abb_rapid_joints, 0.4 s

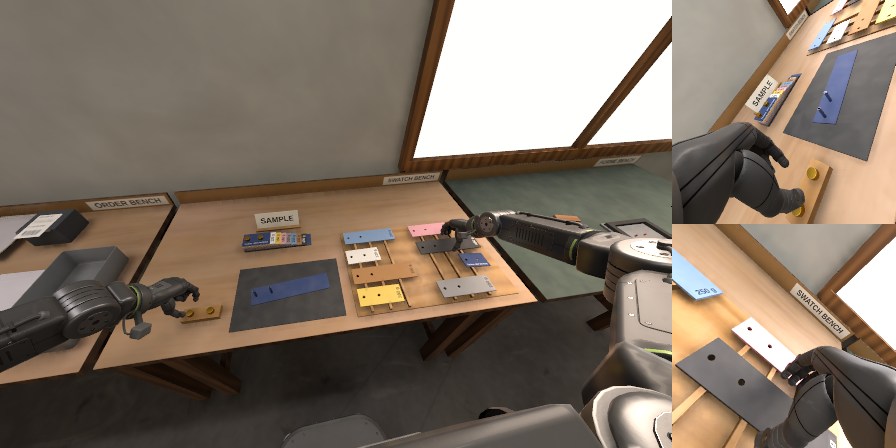R joints 72 65 -104 66 97 -23 1, 568 -490 37, 0 3 -100, 100 -3 0, 62, tips 13 2 104, 18 76 105, 3 77 105, -10 77 102, -23 78 90. L joints 94 80 -122 119 63 -29 20, 441 298 95, 0 0 -100, -86 50 0, 17, tips 13 -19 104, 13 -60 105, 5 -37 63, -8 -34 56, -18 -33 51. Torso joints 797. Base. Camera 133 -15 625, 70 -12 -70, -17 -98 0
T_ROB_R: MoveAbsJ [72.4,65.2,-103.8,65.8,97.5,-22.6,0.8], vmax, fine, tool0;
T_ROB_R: g_MoveTo 62.1;
T_ROB_R: Set_thumb [12.6,1.8,104.4];
T_ROB_R: Set_index [17.6,76.2,105.1];
T_ROB_R: Set_middle [3.4,76.8,105.3];
T_ROB_R: Set_ring [-10.4,77.2,102.2];
T_ROB_R: Set_little [-23.1,78.4,90.5];
T_ROB_L: MoveAbsJ [93.8,80.5,-122.0,118.6,63.2,-29.1,20.1], vmax, fine, tool0;
T_ROB_L: g_MoveTo 16.5;
T_ROB_L: Set_thumb [12.8,-19.0,104.5];
T_ROB_L: Set_index [12.9,-59.7,105.2];
T_ROB_L: Set_middle [5.4,-36.7,62.8];
T_ROB_L: Set_ring [-8.4,-33.6,55.8];
T_ROB_L: Set_little [-18.0,-32.7,50.6];
Set_torso [796.6];
Set_base [0.0,0.0,0.0];

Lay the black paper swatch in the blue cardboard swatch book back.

T_ROB_R: MoveAbsJ [68.9,63.2,-102.5,62.6,100.3,-20.8,-2.4], vmax, fine, tool0;
T_ROB_R: g_MoveTo 62.0;
T_ROB_R: Set_thumb [12.8,2.2,104.1];
T_ROB_R: Set_index [17.6,76.3,105.1];
T_ROB_R: Set_middle [3.4,77.0,105.3];
T_ROB_R: Set_ring [-10.5,77.8,102.2];
T_ROB_R: Set_little [-23.7,78.0,90.3];
T_ROB_L: Set_thumb [13.0,-19.2,104.5];
T_ROB_L: Set_index [12.8,-59.7,105.2];
T_ROB_L: Set_middle [4.5,-36.7,62.4];
T_ROB_L: Set_ring [-8.4,-33.6,56.0];
T_ROB_L: Set_little [-17.7,-32.7,50.7];
